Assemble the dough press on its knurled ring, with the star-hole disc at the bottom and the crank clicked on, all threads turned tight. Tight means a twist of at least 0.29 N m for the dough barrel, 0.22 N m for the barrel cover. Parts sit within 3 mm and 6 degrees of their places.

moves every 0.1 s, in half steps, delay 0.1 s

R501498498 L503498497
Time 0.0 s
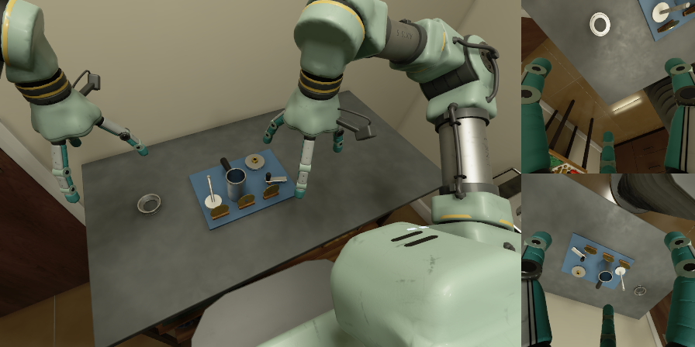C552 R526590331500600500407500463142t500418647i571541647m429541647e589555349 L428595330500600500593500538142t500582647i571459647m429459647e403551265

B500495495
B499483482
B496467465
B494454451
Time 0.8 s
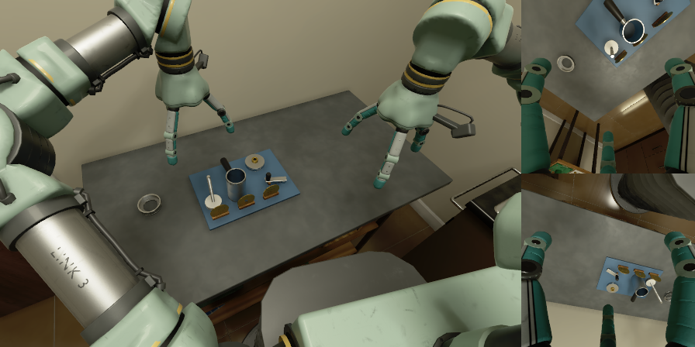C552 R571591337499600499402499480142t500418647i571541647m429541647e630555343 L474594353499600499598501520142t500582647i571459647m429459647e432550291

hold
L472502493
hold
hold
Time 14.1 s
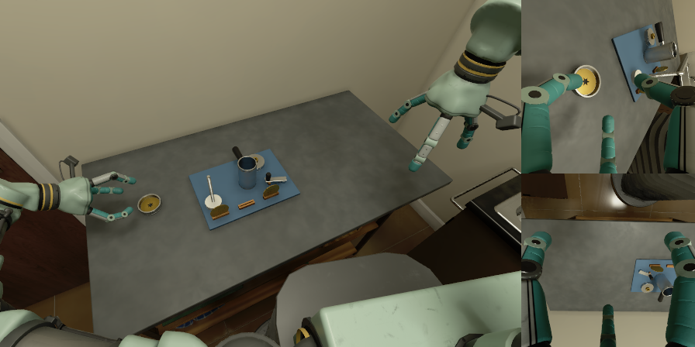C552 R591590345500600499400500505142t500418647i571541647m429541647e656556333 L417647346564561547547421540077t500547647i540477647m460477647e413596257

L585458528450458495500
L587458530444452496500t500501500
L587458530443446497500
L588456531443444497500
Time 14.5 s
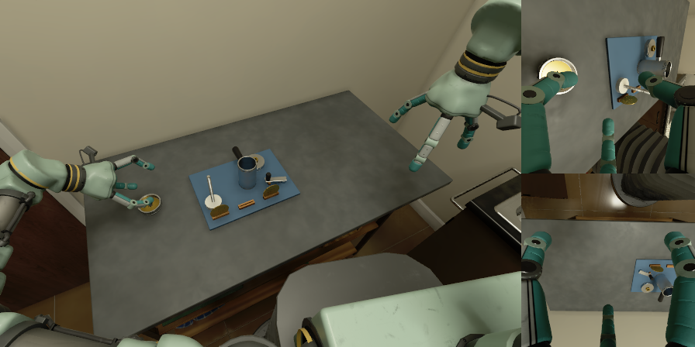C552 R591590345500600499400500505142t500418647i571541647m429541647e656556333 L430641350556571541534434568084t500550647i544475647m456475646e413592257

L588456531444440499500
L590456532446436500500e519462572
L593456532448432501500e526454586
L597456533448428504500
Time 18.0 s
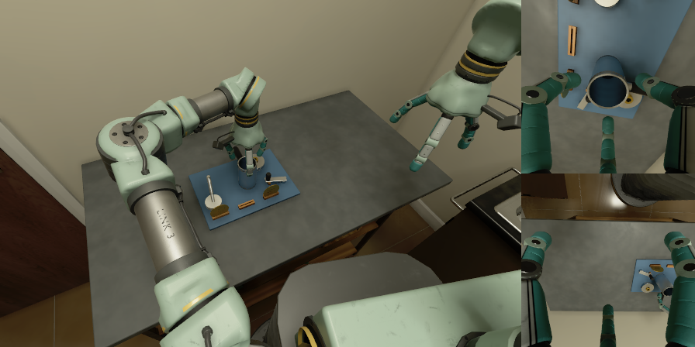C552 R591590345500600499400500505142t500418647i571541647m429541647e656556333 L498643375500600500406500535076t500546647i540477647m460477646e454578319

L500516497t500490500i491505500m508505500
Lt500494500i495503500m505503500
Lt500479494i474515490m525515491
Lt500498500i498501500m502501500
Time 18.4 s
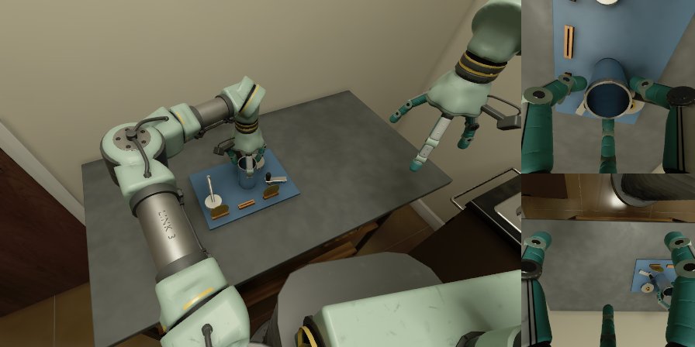C552 R591590345500600499400500505142t500418647i571541647m429541647e656556333 L498648375500600500406500535058t500537647i532481647m468482646e454581319

Lt500493499i491505498m509505498
Lt500477492i472516487m528515487
Lt500462481i456525469m544525470
Lt500460478i455526465m545526465
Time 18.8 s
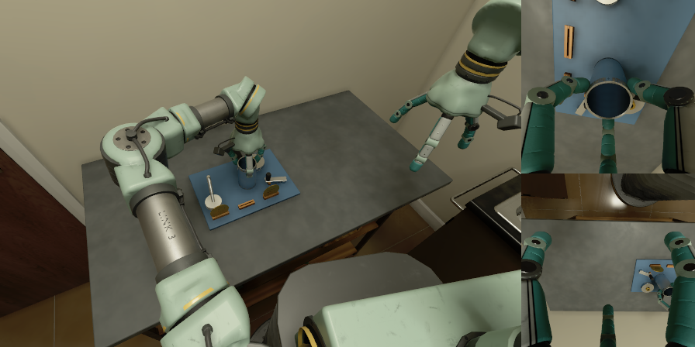C552 R591590345500600499400500505142t500418647i571541647m429541647e656556333 L498648375500600500406500535052t500534646i529483646m470483646e454581319

Lt500463480i457525468m543525468
L500494497t500466483i460525472m541524472
L501488496t500467484i460524473m540524473
L494474495
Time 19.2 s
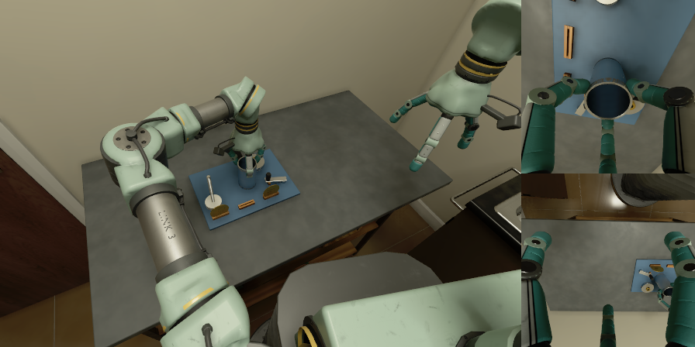C552 R591590345500600499400500505142t500418647i571541647m429541647e656556333 L498648375500600500406500535050t500533645i528483646m471483646e454581319

L485452493500498500500
L469426488500488500500
L450400482500476500500
L434382477500458500500
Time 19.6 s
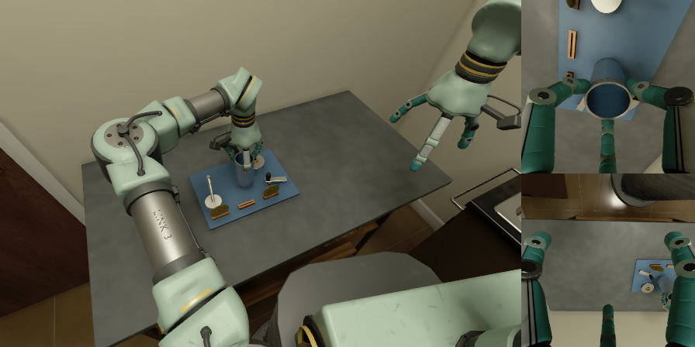C552 R591590345500600499400500505142t500418647i571541647m429541647e656556333 L495640374500600500405500532050t500533645i528483646m471483646e452577318

L423370474500444500500
L416372470500430500500i461524474m539524474
L409378470500420500500
L400400468500410500500
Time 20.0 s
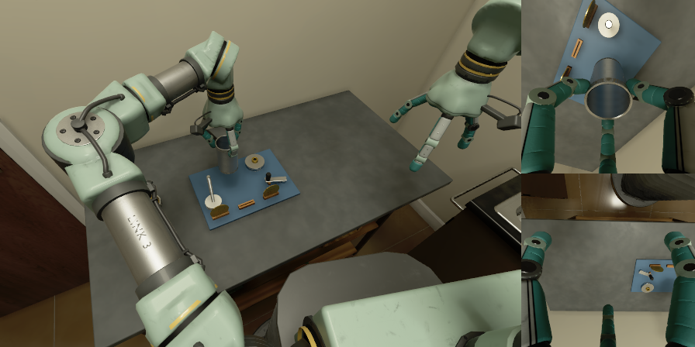C552 R591590345500600499400500505142t500418647i571541647m429541647e656556333 L482620370501600500400501501050t500533645i528483646m471483646e446566310

L391430466499400502500
L384472462499392502500
L379512461499390502500
L381550460500390500500
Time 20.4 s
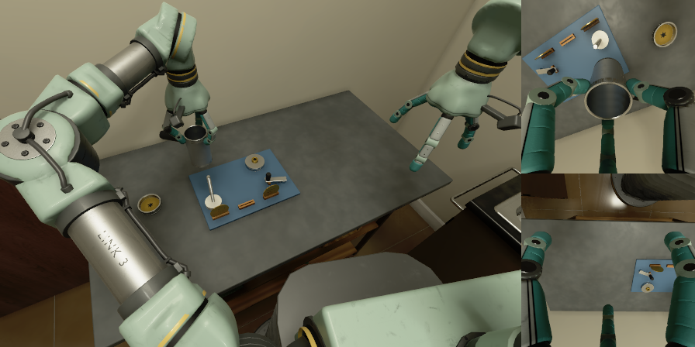C552 R591590345500600499400500505142t500418647i571541647m429541647e656556333 L464610364501600500416500446050t500533645i528483646m471483646e438561301

L384576462500392500500
L388592463500396503500
L390600464500398503500
L393600464500410503500
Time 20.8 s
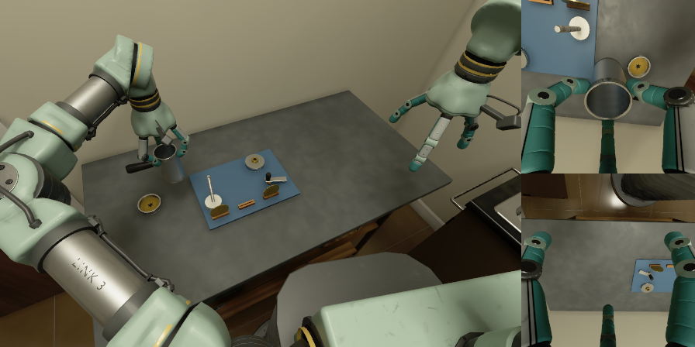C552 R591590345500600499400500505142t500418647i571541647m429541647e656556333 L445622359501600500462500408050t500533645i528483646m471483646e428570291

L397598465500426500500
L412582469500450500500
L432562476500470500500
L457538483
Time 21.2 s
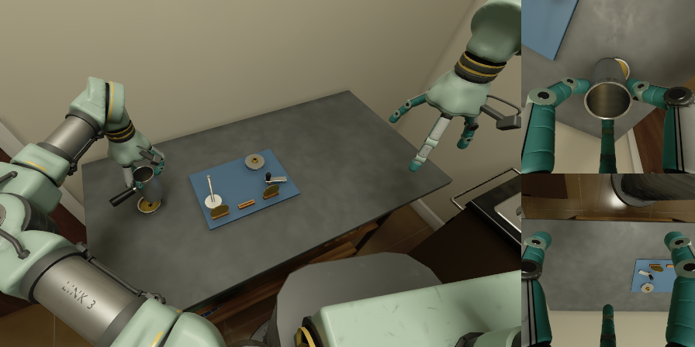C552 R591590345500600499400500505142t500418647i571541647m429541647e656556333 L428639353501600500502500400050t500533645i528483646m471483646e422581283

hold
hold
hold
hold
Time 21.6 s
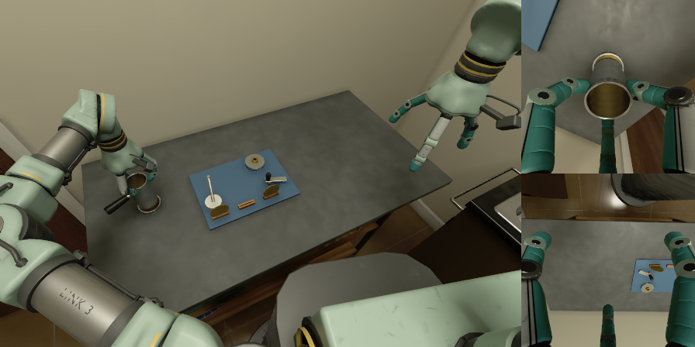C552 R591590345500600499400500505142t500418647i571541647m429541647e656556333 L424643352501600500505500400050t500533645i528483646m471483646e420584281

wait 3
L504494498
hold
L506494499
hold
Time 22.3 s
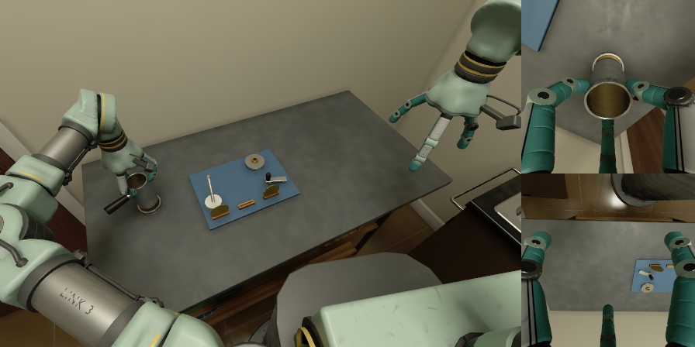C552 R591590345500600499400500505142t500418647i571541647m429541647e656556333 L424643352500600500505500400050t500533645i528483646m471483646e420584281

Lt500468485i462525474m539525474
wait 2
L503498497
L501504496
L502514494
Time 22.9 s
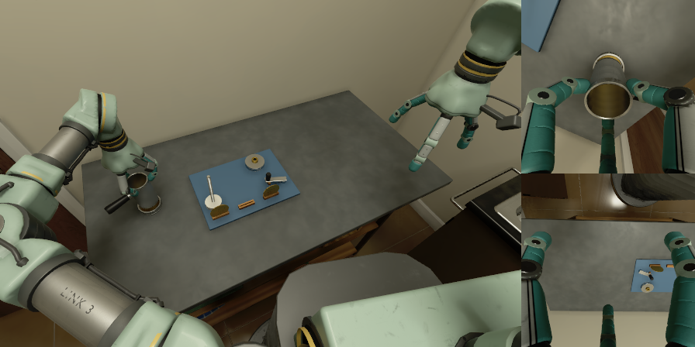C552 R591590345500600499400500505142t500418647i571541647m429541647e656556333 L424643352500600500505500400050t500533645i528483646m471483646e420584281

L502522494e502506504
L503526497499504502500
L503526497499512502500
L503520497500536500500
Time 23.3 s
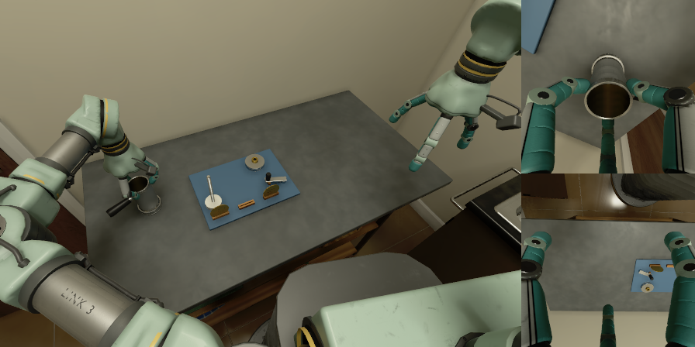C552 R591590345500600499400500505142t500418647i571541647m429541647e656556333 L424646352500600500505500400050t500533645i528483646m471483646e420585281

L503514497500564500500
L501510496500598500500
L500510497500622500500t500467484i461525473m540525472
L500510497500636500500
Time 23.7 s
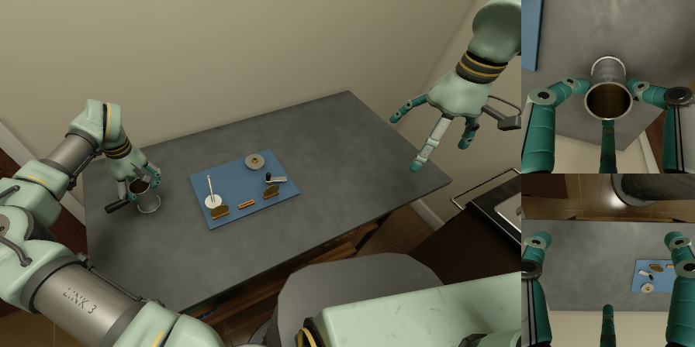C552 R591590344500600499400500505142t500418647i571541647m429541647e656556333 L424648352500600500476500403050t500533645i528483646m471483646e420585281

L500510497500642500500
L500510497499644502500
L500508497499644502500
L500508497497644500500
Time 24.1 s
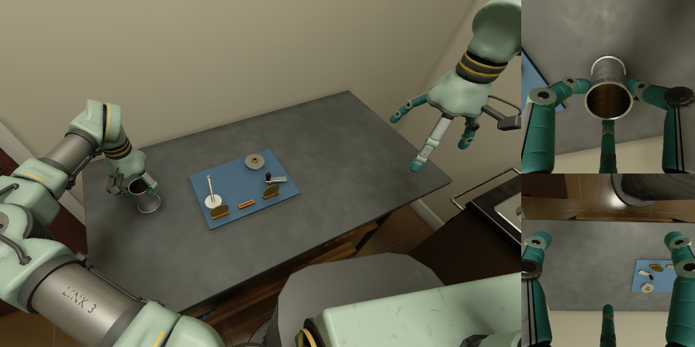C552 R591590345500600499400500505142t500418647i571541647m429541647e656556333 L424648352500600501415500448050t500533645i528483645m471484645e420584281

L500508497498644499500
L500508497498644499500
L500508497500644500500e503492505
L501508498500646500500e505488507
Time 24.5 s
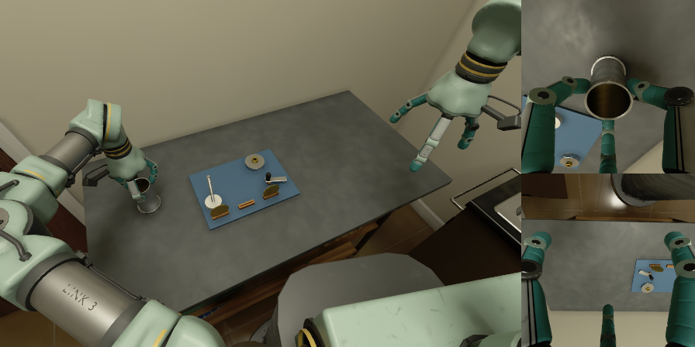C552 R591590345500600499400500505142t500418647i571541647m429541647e656556333 L424648352500600500403500526050t500534645i528483645m471484645e421582282

L501508498500646500500t500466483i460526472
L501508498500646500500
L501508498500644500500
L501508498499644502500
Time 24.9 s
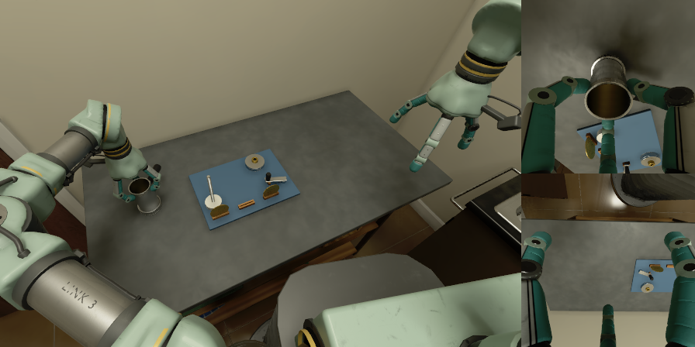C552 R591590345500600499400500505142t500418647i571541647m429541647e656556333 L424648352500600500453500588050t500533645i528483645m471483645e421580282

L501508498499644502500
L501508498499644502500
L503508497498644499500
L503508497498644499500
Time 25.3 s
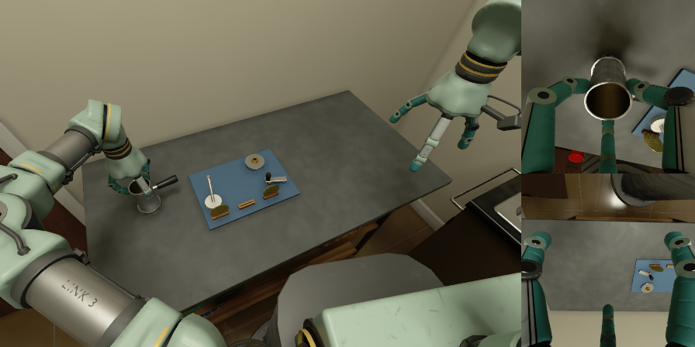C552 R591590345500600499400500505142t500418647i571541647m429541647e656556333 L424649352500600500531500595050t500533645i528483645m471483645e421578282

L503508497500644500500
L503508497500644500500
L503508497500646500500
L503508497499646502500
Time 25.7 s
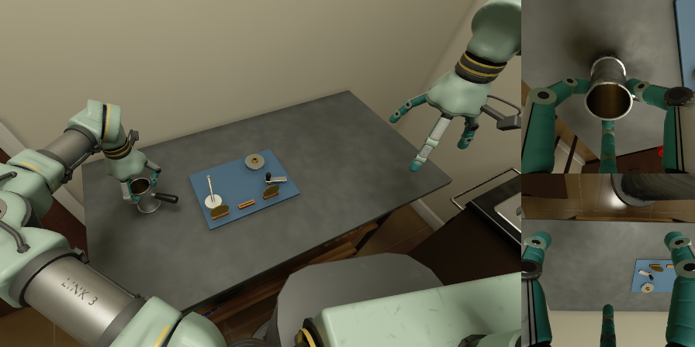C552 R591590345500600499400500505142t500418647i571541647m429541647e656556333 L424649352500600501590500543050t500533645i528483645m471483645e421577282

L503508497499644502500e507492513
L503508497499640502500e507492511
L503508497500630500500e505494509
L503508497500606500500m540526472
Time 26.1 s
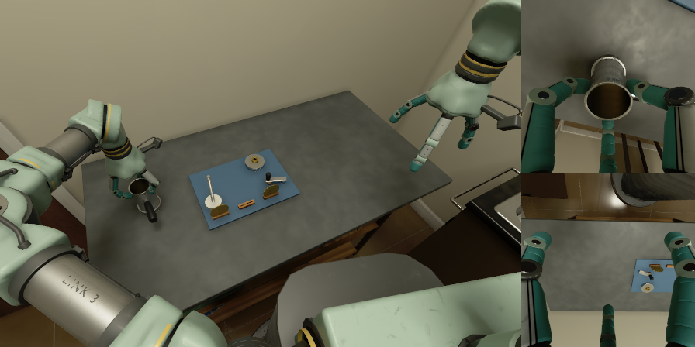C552 R591590345500600499400500505142t500418647i571541647m429541647e656556333 L424649352500600500593500465050t500533645i528483645m471483645e422575283

L503508497500578500500
L501508496499546502500t500465483i460526471m541526471
hold
hold
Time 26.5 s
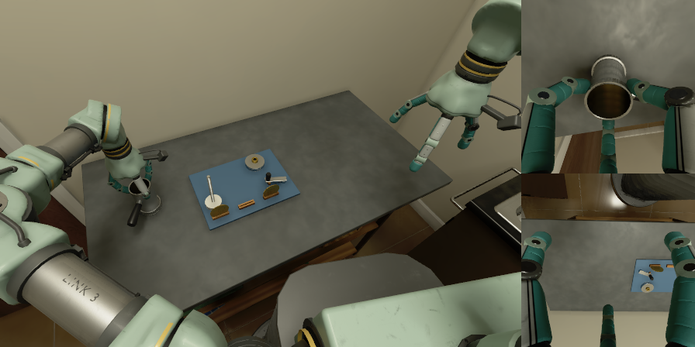C552 R591590345500600499400500505142t500418647i571541647m429541647e656556333 L424649352500600501565501424050t500533645i528483645m471484645e422574283

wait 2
Lt500481493i477515489m524515489
L501506496t500501500i499500500m501500500
L501502496t500501500i501499500m499500500
L501498496t500502500i502499500m498499500
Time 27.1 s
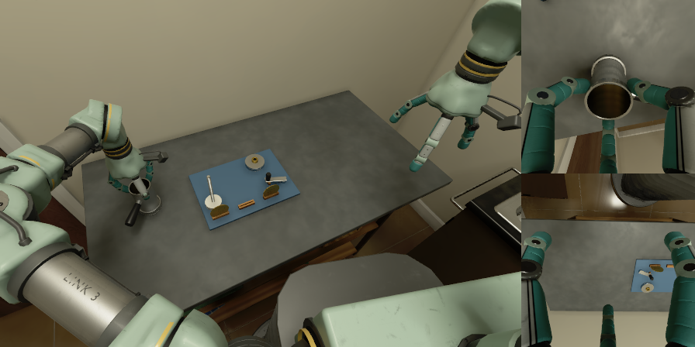C552 R591590345500600499400500505142t500418647i571541647m429541647e656556333 L424649352500600500562501422053t500535645i529483646m470483646e422574283

L501494496t500503500i502499500m498499500
L501490496500494500500t500507500i507497500m494497500
L503488497501472498500t500507501i508496501m494496501
L503488497501442498500t500504501i506497501
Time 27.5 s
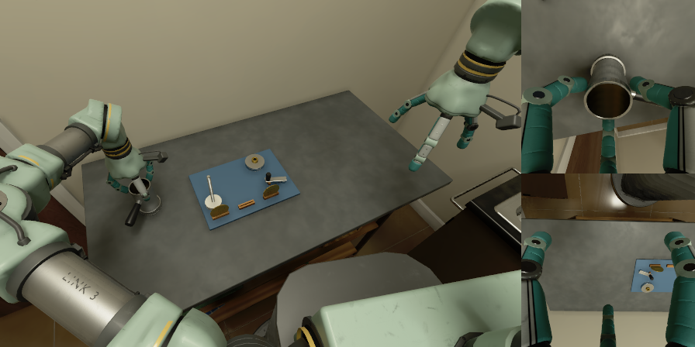C552 R591590345500600499400500505142t500418647i571541647m429541647e656556333 L424648352500600500563500423063t500540645i533480646m466481646e422574282

L503492497500408500500t500502501
L501496498500382500500
L501498498500368500500
L503496500500362500500
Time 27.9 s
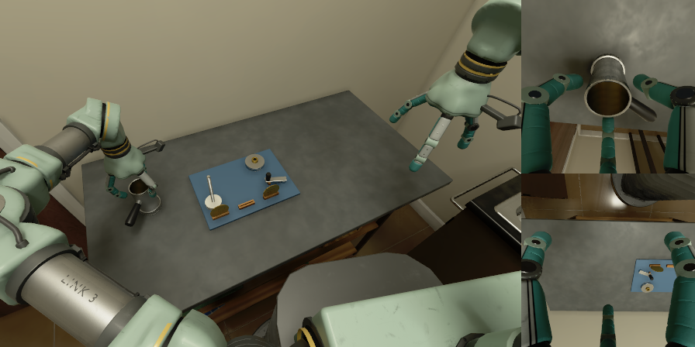C552 R591590345500600499400500505142t500418647i571541647m429541647e656556333 L424648352500600500593500464071t500544647i538478647m463478647e422574282

L503496497500360500500
L503496497500358500500
L503496497500358500500
L503496497500358500500
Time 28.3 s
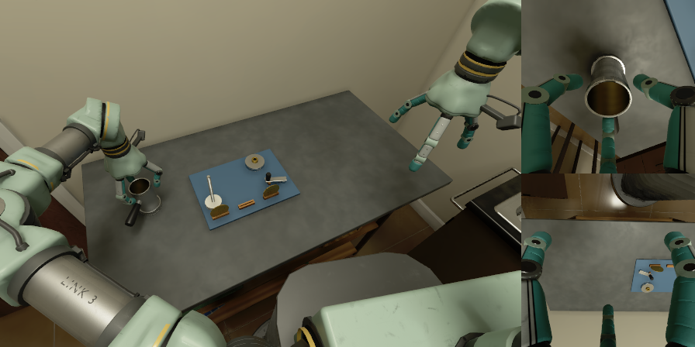C552 R591590345500600499400500505142t500418647i571541647m429541647e656556333 L424648352500600500591500542071t500544647i538478647m463478647e421576282

L501496498500358500500e504502508
L503498497500358500500
L501498498500358500500
L504496498500358500500
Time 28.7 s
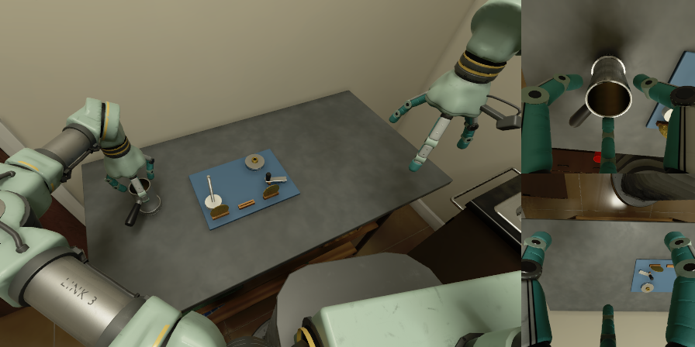C552 R591590345500600499400500505142t500418647i571541647m429541647e656556333 L424648352500600500533500594071t500544647i538478647m463478647e421577282

L503496497500358500500
L503496497499360502500
L501496498500360500500
L503498497500358500500
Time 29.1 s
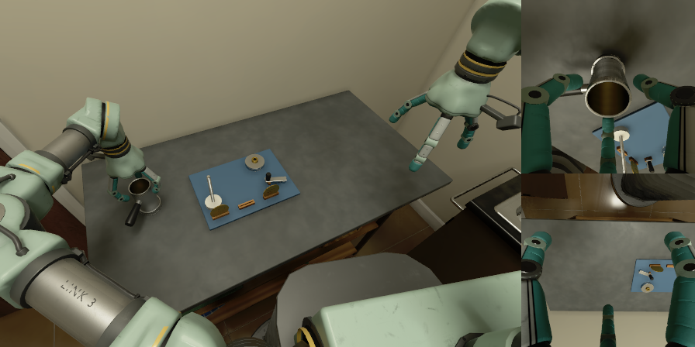C552 R591590345500600499400500505142t500418647i571541647m429541647e656556333 L424647352500600500455500589071t500544647i538478647m463478647e421578281

L501498498500358500500
L503498497500358500500
L503498497500358500500
L501496498500358500500
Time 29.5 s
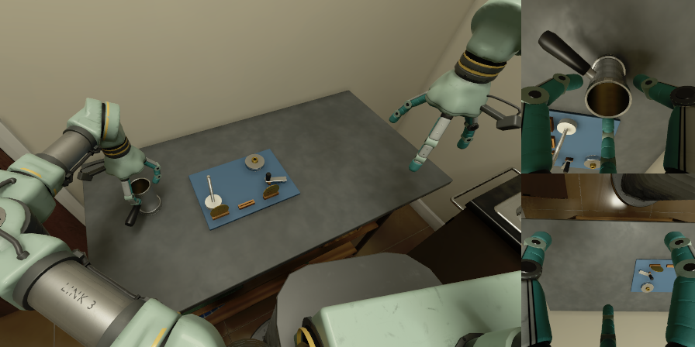C552 R591590345500600499400500505142t500418647i571541647m429541647e656556333 L424648352500600500404500529071t500544647i538478647m463478647e421581281

L503496500500360500500
L501496498500360500500
L504496498500360500500
L503498497500358500500e502508507
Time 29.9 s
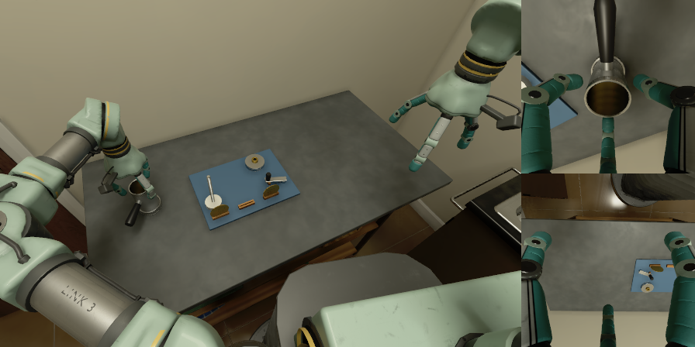C552 R591590345500600499400500505142t500418647i571541647m429541647e656556333 L424648352500600500413500452071t500544647i538478647m463478647e420583281

L503496497500358500500
L503496497500362500500
L503498497500382500500
L501498498500408500500t500496500i496502500m504502500
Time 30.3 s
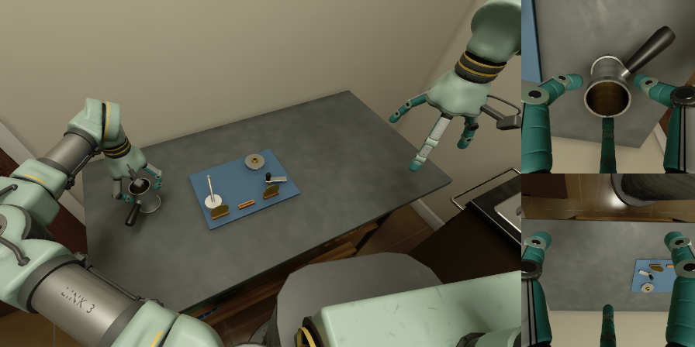C552 R591590345500600499400500505142t500418647i571541647m429541647e656556333 L424647352500600500473500404071t500544647i538478647m463478647e420584281

L501498498500444500500t500488500i490506500m510506500
L501496498500472500500t500488500i490506500m510506500
L503496497500490500500t500489497i486508496m514508496
Lt500476491i470518485m529517486
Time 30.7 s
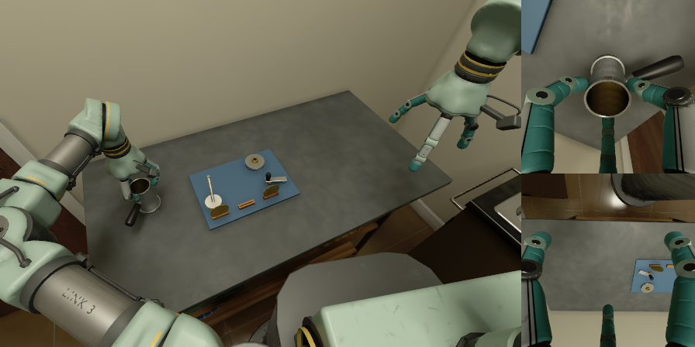C552 R591590345500600499400500505142t500418647i571541647m429541647e656556333 L424648352500600500506500400054t500535647i531482647m470482647e420586281

Lt500465482i457525470m542525471
Lt500466483i459524473m540523473
L504500498500504500500t500467484i461523475m538522475
L504506498500510500500t500469485i462523476m537522476
L504508498500540500500
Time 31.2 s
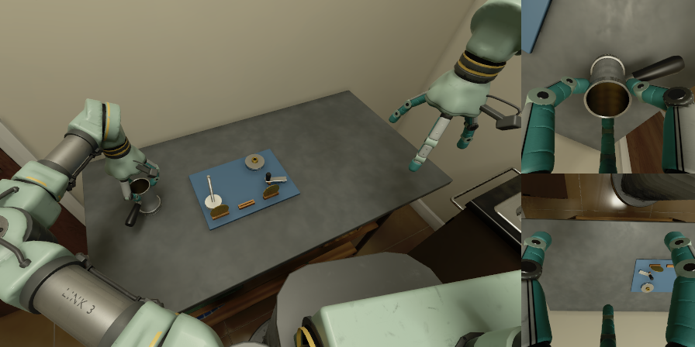C552 R591590345500600499400500505142t500418647i571541647m429541647e656556333 L424648352500600500506500400050t500533646i529483646m472483646e420586281

L501510498500572500500
L501512498500608500500
L501510498500630500500m538522476
L501510498500642500500t500469485i462524475m539522475
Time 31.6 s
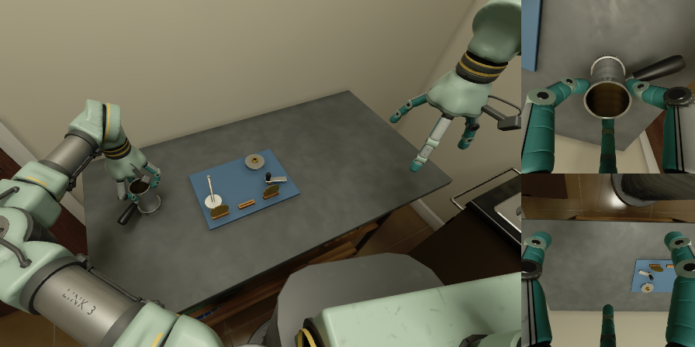C552 R591590344500600499400500505142t500418647i571541647m429541647e656556333 L424648352500600501474501403050t500533645i528482646m471483646e420585281

L503510497499646502500t500468484i461525474m540523474
L503510497499646502500
L503510497499648502500t500467484i460525473m540523473e505486507
L503510497497648500500
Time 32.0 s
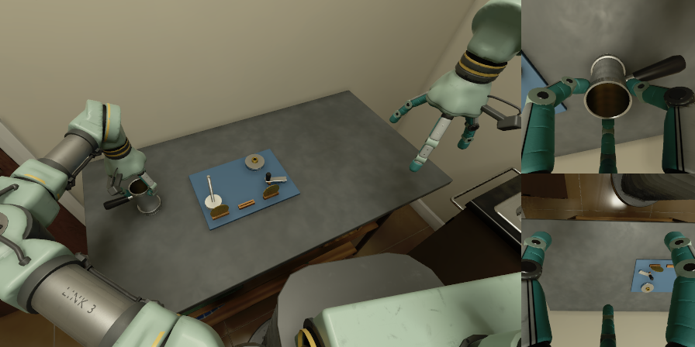C552 R591590345500600499400500505142t500418647i571541647m429541647e656556333 L424648352500600501413500451050t500533645i529483646m471484646e420584281

L503510497497648500500t500466484
L503510497498648499500
L503510497500648500500
L503510497500648500500
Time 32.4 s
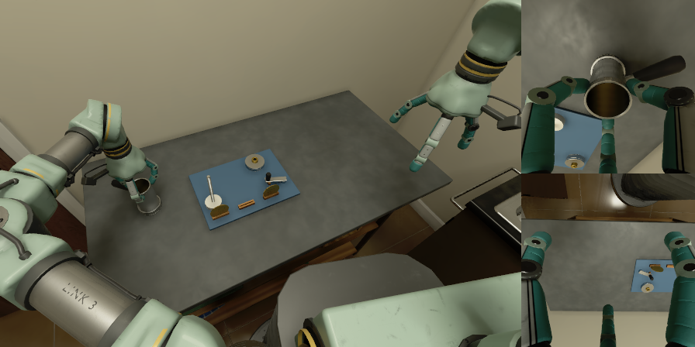C552 R591590345500600499400500505142t500418647i571541647m429541647e656556333 L424648352500600500405500531050t500533645i529483646m472483645e421581282

L503510497499648502500
L501510496499648502500
L501510496499648502500
L500512497498648499500
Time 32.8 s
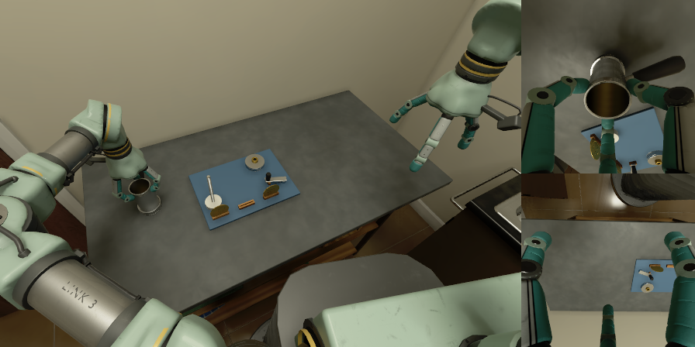C552 R591590345500600499400500505142t500418647i571541647m429541647e656556333 L424649352500600500459500591050t500533645i529483646m472483645e421580282

L500516497498648499500i459525472m540524472
L500520497500648500500
L500524497500646500500
L501526498499642502500
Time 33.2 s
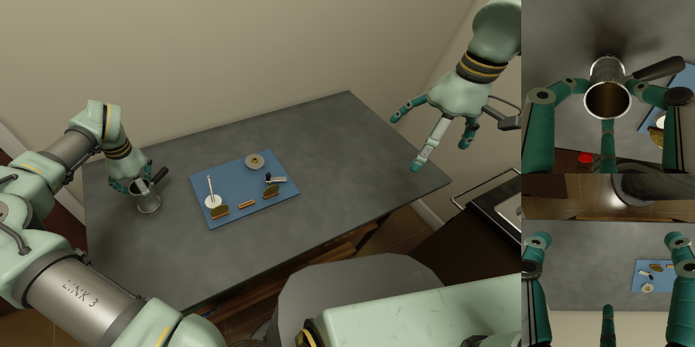C552 R591590344500600499400500505142t500418647i571541647m429541647e656556333 L424649352500600500540500592050t500533645i529483645m472483645e421578282

L501528498499638502500e506500512
L500528497497632500500t500466483i458525471m541524472e505500509
L500528497497628500500e505500509
L501528496497626500500t500465482i458527470m544524470e504504508
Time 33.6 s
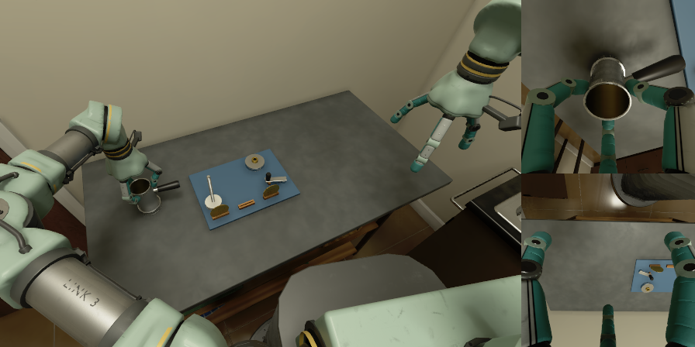C552 R592590344500600499400500505142t500418647i571541647m429541647e655556333 L424649352500600501593500537050t500532645i527481645m470484645e422577283

L498528493497622500500t500464481i460529469m546524469e503502505
L496528492499606502500i461530469m548523468
L494528492500584500500i462530470
L492528491500554500500
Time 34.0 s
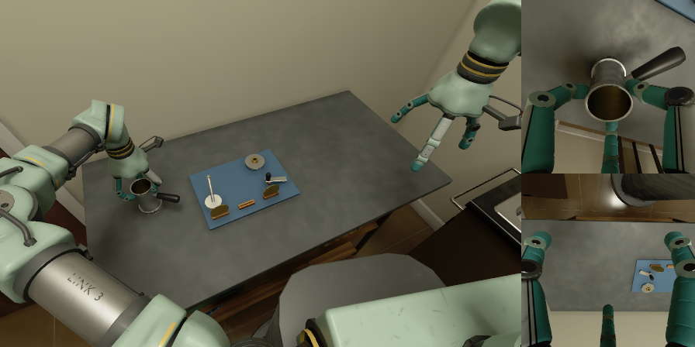C552 R592590345499600499400500505142t500418647i571541647m429541647e656556333 L425649353500600500596500472050t500532645i523478644m466488645e422576284

Lt500462480i462531469m550521467
hold
hold
hold
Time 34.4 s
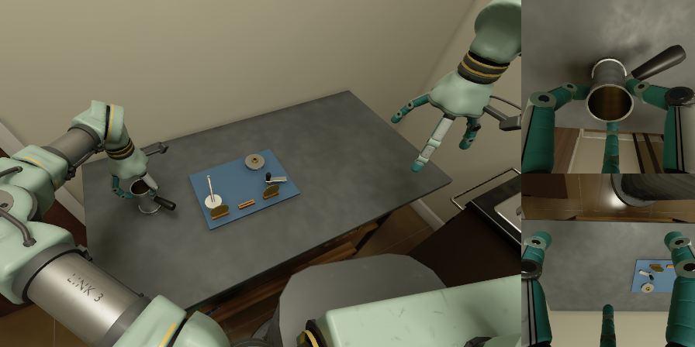C552 R592590344499600499400499505142t500418647i571541647m429541647e656556333 L425649352500600501588500452050t500533645i522478644m466489645e422575283

L491516492t500470486i469525479m541519478
L491506492t500489497i488510496m516507496
L492496494t500501500i500500501m500500501
L492488494t500501500i501499500m499499500
L495488493t500502500i502498500m498498500
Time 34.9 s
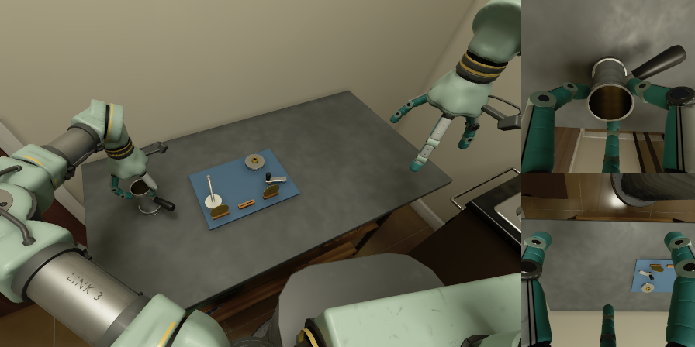C552 R591590345500600499400500505142t500418647i571541647m429541647e655556333 L425649352500600500587500451053t500535645i522479645m464489645e422575283

Lt500502500i503497500m498498500
Lt500508501i513497501m495493501
Lt500510501i513499501m497492501
Lt500506501i511501501m499492501
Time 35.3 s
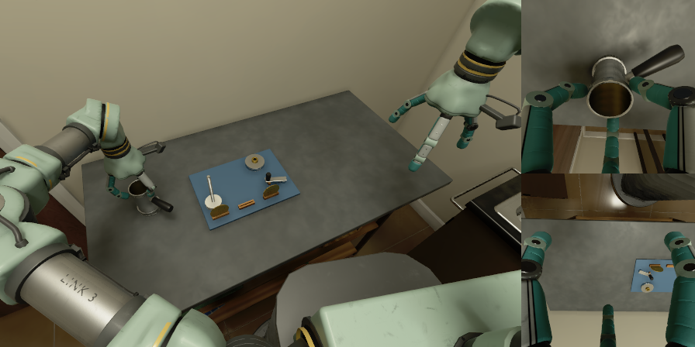C552 R591590345500600499400500505142t500418647i571541647m429541647e656556333 L424648352500600500587500451061t500539646i527476645m462486646e422574282

Li506501501
Li503501501
Lm500499500
L501498498m500499500
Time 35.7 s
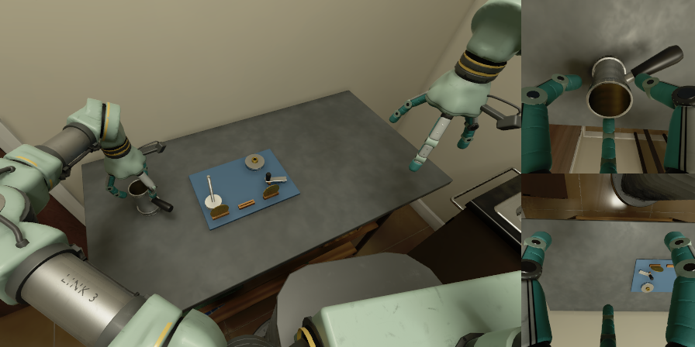C552 R591590345500600499400500505142t500418647i571541647m429541647e656556333 L424648352500600500587500450074t500545647i539477647m461478647e422574282

Li501500500
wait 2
L504486498
L510472498500496500500t500496500i496502500m504502500
L533452498500482500500t500488500i490506500m510506500
L560436500500466500500t500488500i490506500m510506500
